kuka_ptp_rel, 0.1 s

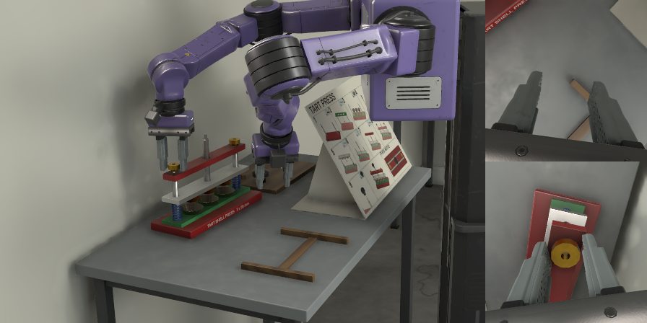R joints 88 6 76 65 67 91 -53, 558 13 164, 0 0 -100, 100 -9 0, 35. L joints 94 44 57 133 49 50 7, 332 40 134, 9 -41 -91, -98 -22 0, 50. Torso joints 829. Base. Camera 234 1738 723, 9 -95 -30, -100 -8 -4

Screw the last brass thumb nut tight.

R: PTP_REL {A1 0.50, A2 -0.21, A3 -0.84, A4 -0.15, A5 1.18, A6 -0.58, A7 -11.66}
